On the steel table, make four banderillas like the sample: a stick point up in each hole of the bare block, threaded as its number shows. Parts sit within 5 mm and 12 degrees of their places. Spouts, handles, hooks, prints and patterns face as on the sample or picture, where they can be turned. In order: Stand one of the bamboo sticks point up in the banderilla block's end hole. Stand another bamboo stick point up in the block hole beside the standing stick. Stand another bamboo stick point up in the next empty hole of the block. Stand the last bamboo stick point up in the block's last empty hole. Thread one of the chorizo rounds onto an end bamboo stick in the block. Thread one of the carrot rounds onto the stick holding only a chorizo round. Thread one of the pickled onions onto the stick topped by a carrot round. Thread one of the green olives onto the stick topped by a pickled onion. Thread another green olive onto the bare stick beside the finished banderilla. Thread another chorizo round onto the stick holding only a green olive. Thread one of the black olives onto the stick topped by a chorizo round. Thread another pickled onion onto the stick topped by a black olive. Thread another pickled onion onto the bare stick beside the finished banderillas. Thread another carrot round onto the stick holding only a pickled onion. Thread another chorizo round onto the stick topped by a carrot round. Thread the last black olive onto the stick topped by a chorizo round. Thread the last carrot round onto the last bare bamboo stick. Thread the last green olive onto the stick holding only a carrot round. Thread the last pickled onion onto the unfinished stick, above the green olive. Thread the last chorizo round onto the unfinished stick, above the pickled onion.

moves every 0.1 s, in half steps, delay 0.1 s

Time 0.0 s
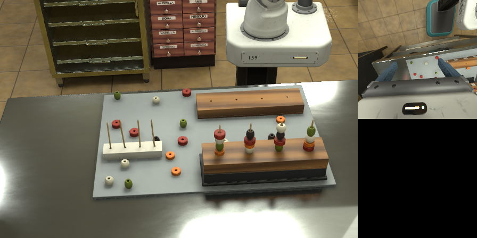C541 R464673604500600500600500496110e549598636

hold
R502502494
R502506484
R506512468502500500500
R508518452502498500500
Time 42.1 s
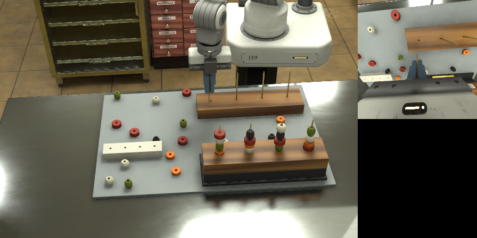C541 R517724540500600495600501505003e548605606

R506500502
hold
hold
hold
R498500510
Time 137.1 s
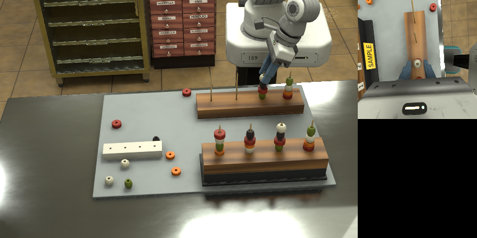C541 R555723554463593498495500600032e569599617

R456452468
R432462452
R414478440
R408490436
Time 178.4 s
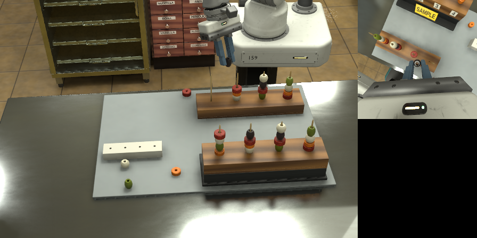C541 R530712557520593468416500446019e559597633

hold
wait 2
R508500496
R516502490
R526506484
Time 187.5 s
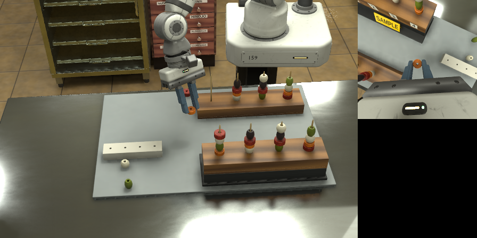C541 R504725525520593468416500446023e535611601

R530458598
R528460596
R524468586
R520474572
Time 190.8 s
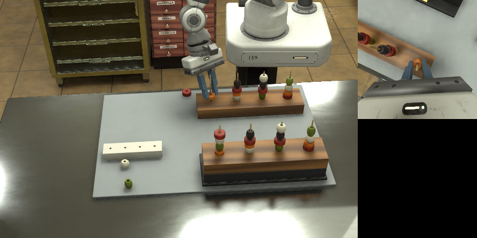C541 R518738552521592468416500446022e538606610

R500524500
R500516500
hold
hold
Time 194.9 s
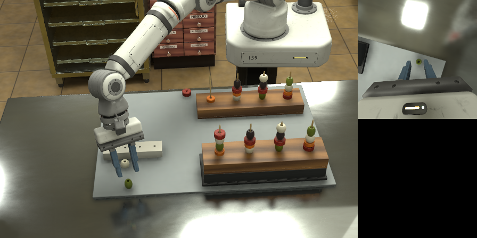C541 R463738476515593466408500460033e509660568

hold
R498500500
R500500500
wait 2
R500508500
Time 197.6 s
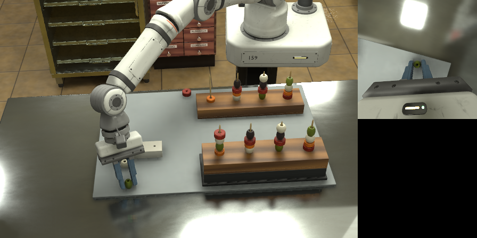C541 R463748475515593465408500461021e508667567

R500500502500500500497
R500500500
hold
R502494500
R502484502
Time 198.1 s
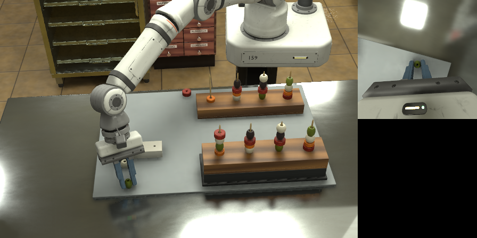C541 R463748475515593465408500461018e508666567

R510474514
R518468532
R532464552
R542462568
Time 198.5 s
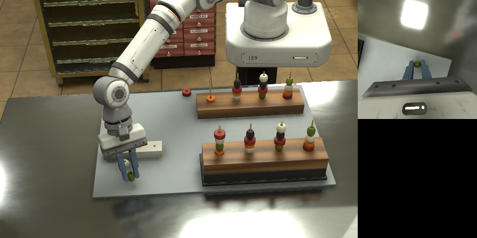C541 R466743479515593465408500461018e509660569

R550460578
R554460586
R554460588
R554464588
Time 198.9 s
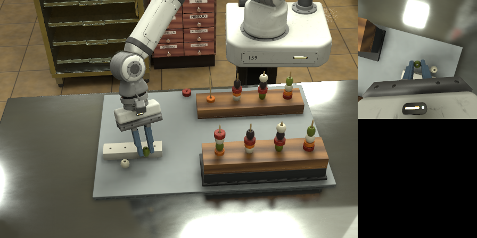C541 R476736495514593465408500461018e515638578

R556464588
R556466588
R556464588
R556466588
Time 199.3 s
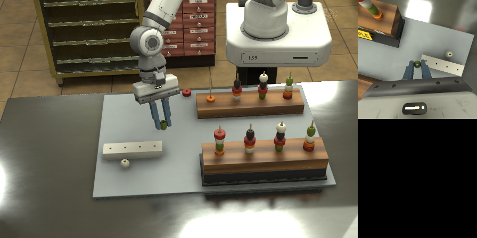C541 R487729512514593465408499461018e524622590

R556466588
R556466590
R554466590
R554468588
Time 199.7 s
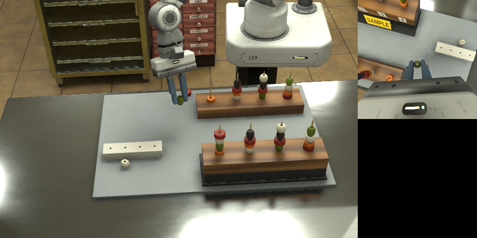C541 R498722530514593465408500461018e533610604

R554468586
R554470584
R550472576
R540476564
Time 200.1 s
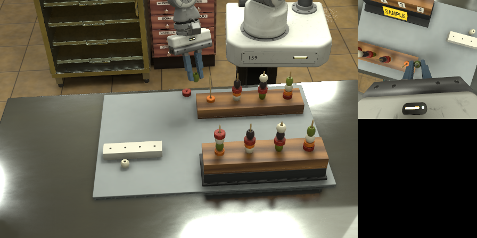C541 R509716547514593465408500461018e545601619

R530482548
R520490532
R512494518
R504498508
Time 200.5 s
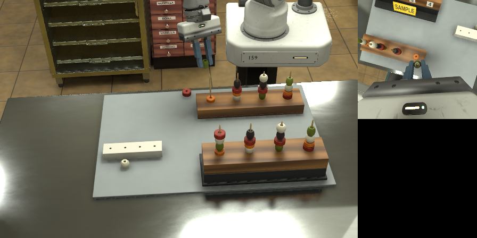C541 R514713556515593465408500461018e553598628

hold
hold
R500498500
hold
hold
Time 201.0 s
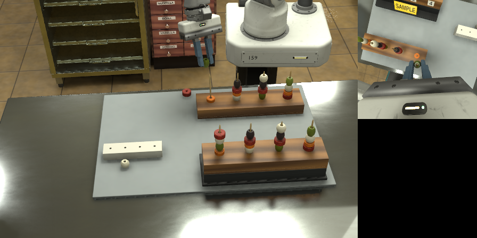C541 R515713557515593465408500461018e553598629

hold
R504502494
R508504486
R512506478
R512508476
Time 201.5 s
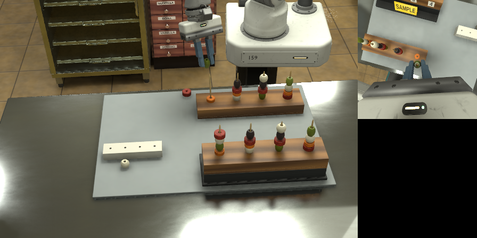C541 R515713556515593465408500461018e553598629

R510510480
R508510486
R504512494
R500514498
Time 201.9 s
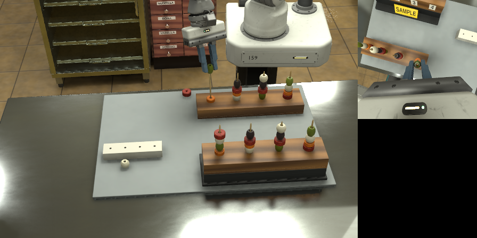C541 R517715552515593466408500461018e552598626

R500516500
R500518500
R500520502
R500526502
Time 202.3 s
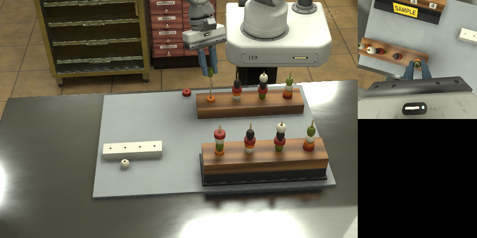C541 R518718552515593465408500461018e551599624

R502532500
R502540500500500500497
R504548500
R504552500
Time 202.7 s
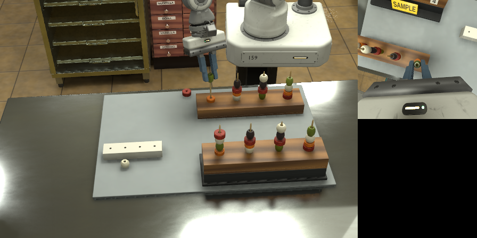C541 R518723552515593465408500461018e548600621

R502552500
R500548500
R500540500
R502534500
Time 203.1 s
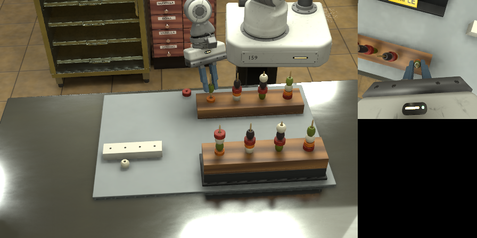C541 R518733552515593465408500461017e543603614

R502524500
R500516500
hold
hold
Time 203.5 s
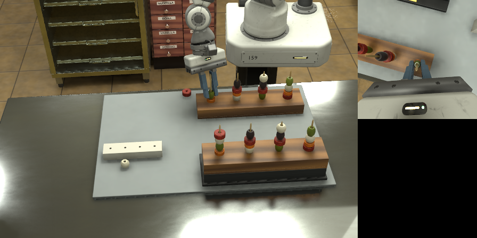C541 R518737552515593465408500461017e540605611

hold
hold
R502502500502500500511
hold
hold
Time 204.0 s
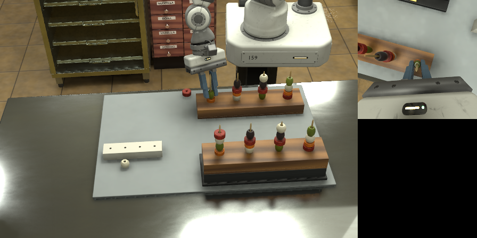C541 R518737552515593465408500461017e540605611

hold
hold
R500498500
R500496500
R500488500
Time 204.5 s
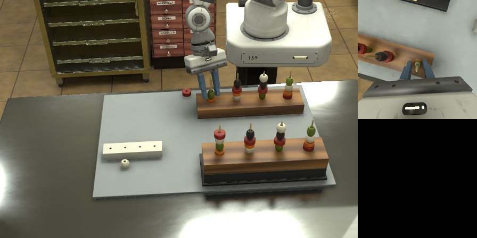C541 R518738552515593466408500461028e540605611

R500476500
R498456500
R498436498
R496414496
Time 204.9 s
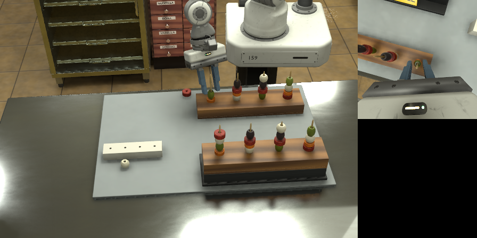C541 R518731551515593466408500461028e543603614

R494398492
R488388488500504500500
R480388480500508500500
R468394468500510500500
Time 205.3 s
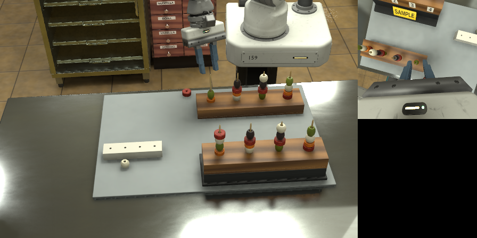C541 R516711550514593465407500463028e552599625

R456406456500510500500
R440432440500510500500
R428460428500510500504
R420492420500510500500
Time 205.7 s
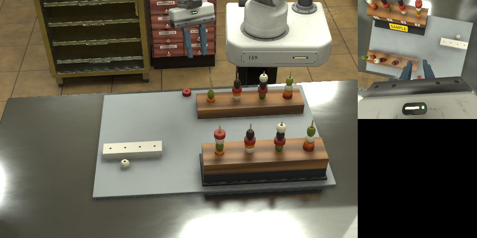C541 R509695542512593465405500468028e553598627

R418518420500510500500
R422540424498510500500
R424554428498510500500
R428564430498510500500
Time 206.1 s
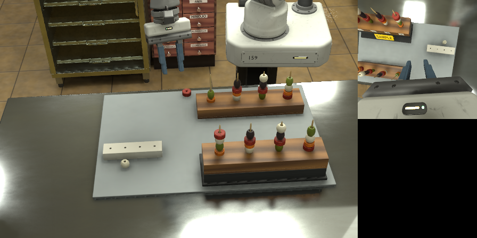C541 R491698525509593464403500476032e541604613

R430570432498512500500
R434576436498512502500
R436578438498510502500
R440582440500510502500
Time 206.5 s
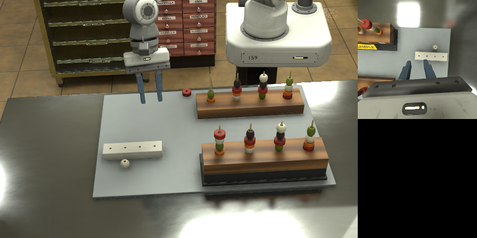C541 R477712511506593463401500483032e528615598

R440584442500510500500
R444586446500510500500
R448582450498510500500
R458574458498510502500
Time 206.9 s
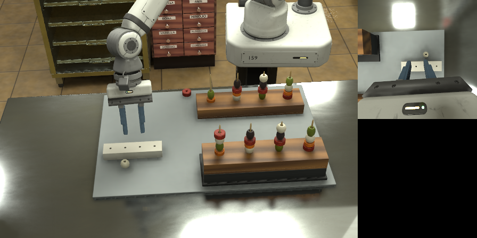C541 R465728500504593463401501489032e517629586

R468560468498508502500
R480544480
R488530490
R494514496500502500500
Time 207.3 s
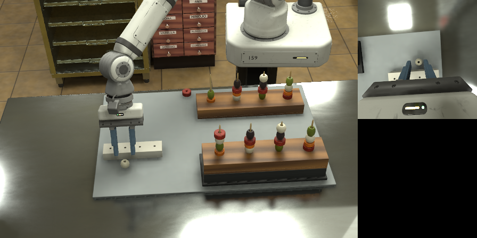C541 R459739494502593463400500494032e511641579

R500506498
hold
hold
hold
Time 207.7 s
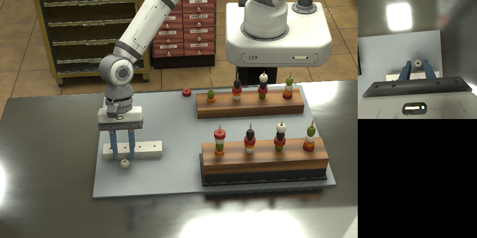C541 R459741494502593463400500495032e511643578

R500506502
R500514500
R500524500
R500528500
R502526502
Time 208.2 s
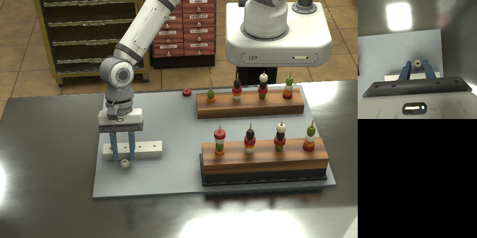C541 R459743494502593463400500495032e510644578

R500522500
R500514500
R500510500
hold
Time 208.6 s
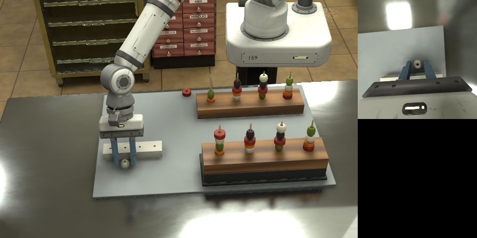C541 R459748494502593463400500495032e509646577

hold
R500500500500500500497
hold
hold
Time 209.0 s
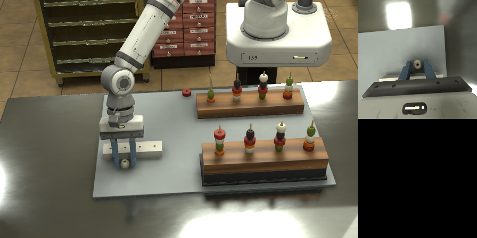C541 R459749494502593463400500495032e509646577

R500498500500500500497
hold
R500500502500500500497
R500500502
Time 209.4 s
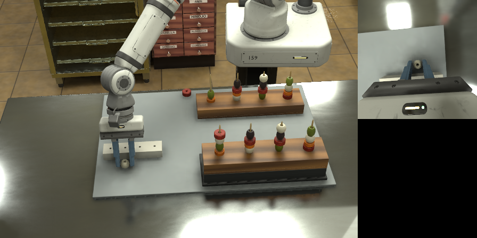C541 R459748494502593463400500495023e509646577

R500500500500500500497
hold
R500500500500500500497
hold
R500500502500500500497
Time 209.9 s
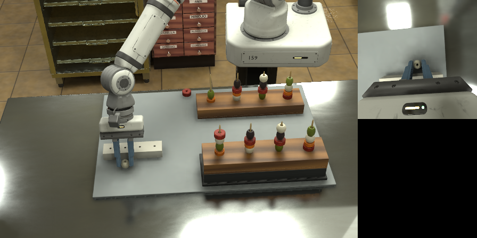C541 R459748494502593463400500495021e509646577

R500498500
R502490500
R502478502
R508460510500496500500
R516446520498490500500
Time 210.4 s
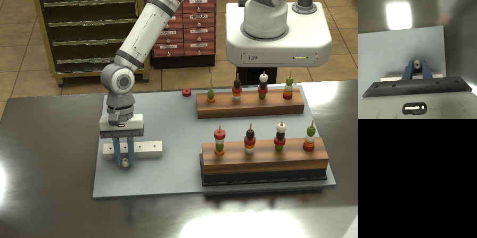C541 R459747494502593463400500495021e510645577

R530438534498478500500
R544436550500470500500
R554438562502464500500
R560444568502462500500
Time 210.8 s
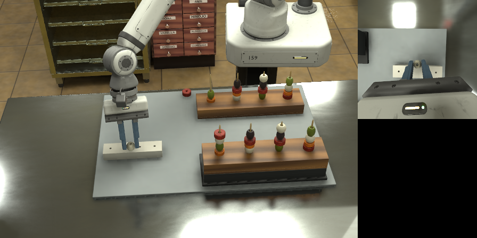C541 R465736500507592462402500482021e513635583

R564450572500462500500
R566456574500462498500
R566458574500462498500
R566462574502462500500
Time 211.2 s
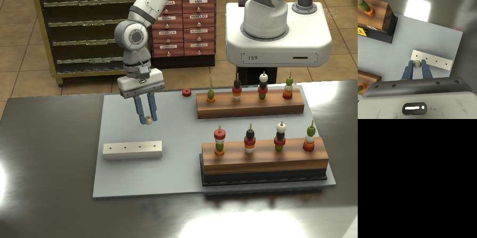C541 R477725514515593465409499458021e521622593

R568464576502462500500
R570468578502462500500
R568470578500462498500
R568472578500462498500
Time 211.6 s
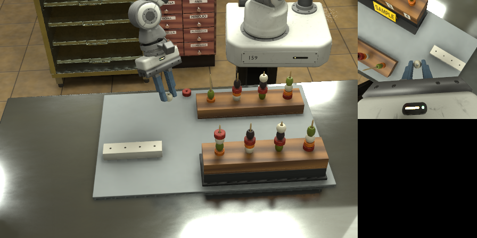C541 R491718529524593471423499436021e529612603

R566476576502462500500
R564480574502464500500
R556486564502468500500
R544492552500476498500
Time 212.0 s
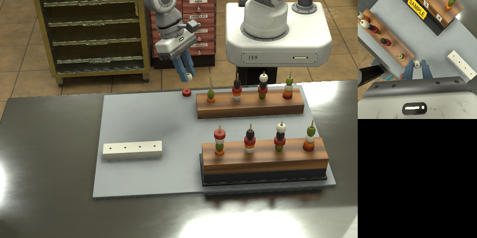C541 R504713544530593478442499418021e538605612

R532498536500482498500
R520504522502488500500
R510504510502494500500
hold
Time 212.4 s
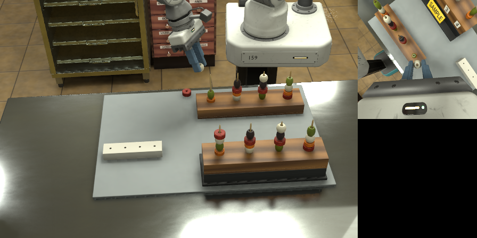C541 R511712552533593482453499412021e542602617

hold
hold
hold
R508502500
R516502500
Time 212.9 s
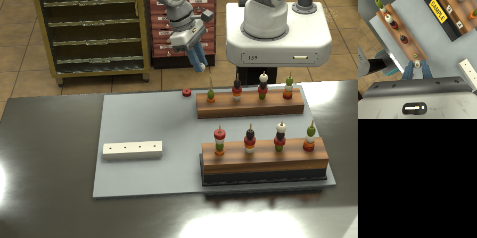C541 R512713552533593483454500411021e542602617

R526506498
R530508498
R526510498
R516510498
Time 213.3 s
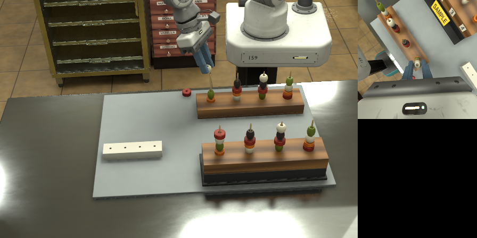C541 R517714552533593483455500411021e544602617

R508512500
R504514500
R500516500
R500518500
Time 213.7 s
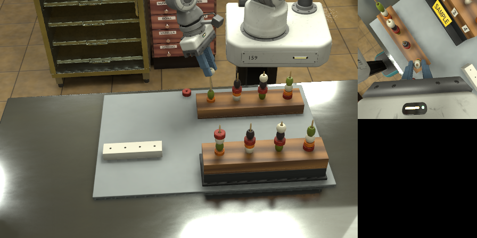C541 R518717552533593483454500411021e544602617

R500526500
R500534500
R500544500
R502552500
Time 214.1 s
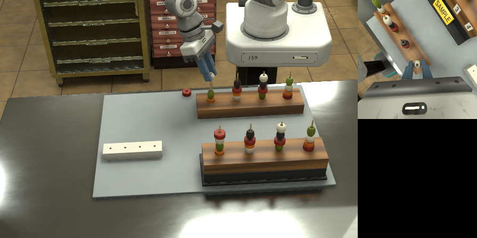C541 R518721552533593483454500411021e542603614

R502552500
R500544500
R500532500
R500522500
